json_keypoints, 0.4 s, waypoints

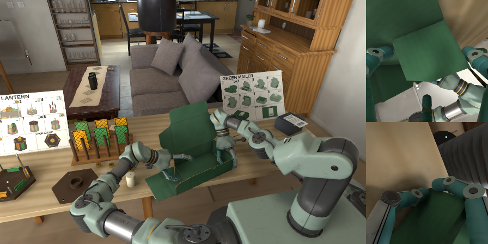R 532 -99 814, -55 -12 -83, -53 81 23, 13, tips 0 -5 142, 23 4 143, -8 13 142. L 544 143 860, 15 -80 -58, 98 20 -3, 112, tips 0 65 147, 55 -31 146, -55 -32 147. Base. Camera -199 310 1605, 81 -19 -56, -22 -98 1
{"right": {"points": [597.8, -84.0, 913.1, 541.1, -112.0, 809.8, 523.4, -85.1, 817.5], "thumb": [0.0, -4.9, 142.5], "index": [22.9, 3.6, 143.0], "middle": [-8.4, 13.2, 141.7]}, "left": {"points": [526.4, 239.1, 928.5, 608.8, 155.8, 857.9, 479.6, 129.4, 861.2], "thumb": [0.0, 64.8, 146.6], "index": [55.3, -31.5, 146.4], "middle": [-54.9, -31.8, 146.7]}, "base": [0.0, 0.0, 0.000]}

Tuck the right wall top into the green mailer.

{"right": {"points": [597.0, -85.2, 915.3, 544.1, -113.9, 810.0, 524.8, -84.9, 817.9], "thumb": [0.0, 15.5, 128.5], "index": [-14.5, -8.1, 122.3], "middle": [14.0, -7.9, 122.6]}, "left": {"points": [527.1, 237.8, 916.0, 616.6, 154.4, 846.7, 472.6, 127.3, 848.2], "thumb": [0.0, 55.9, 147.6], "index": [86.8, -35.6, 137.1], "middle": [-55.2, -31.9, 146.6]}, "base": [0.2, 0.2, 0.001]}
